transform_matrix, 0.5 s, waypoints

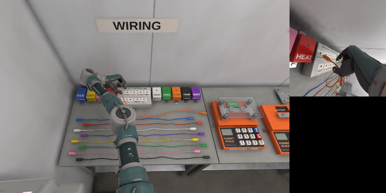R 677 -68 115, -33 -58 -75, 86 -51 1, 12, tips 15 27 124, 16 66 125, 6 43 74, -10 40 66, -22 39 59. Base. Camera 114 -176 910, 54 -2 -84, -2 -100 1
matrix: 0.385 0.863 -0.327 0.677 0.643 -0.505 -0.576 -0.068 -0.662 0.012 -0.749 0.115; gripper: 0.012; thumb: 0.015 0.027 0.124; index: 0.016 0.066 0.125; middle: 0.006 0.043 0.074; ring: -0.010 0.040 0.066; little: -0.022 0.039 0.059
base: 0.000 0.000 0.000

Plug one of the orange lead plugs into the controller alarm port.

matrix: 0.386 0.863 -0.325 0.680 0.644 -0.504 -0.576 -0.064 -0.661 0.013 -0.750 0.120; index: 0.015 0.067 0.125; middle: 0.006 0.043 0.073; ring: -0.009 0.040 0.065; little: -0.021 0.039 0.059
base: 0.000 0.000 -0.001
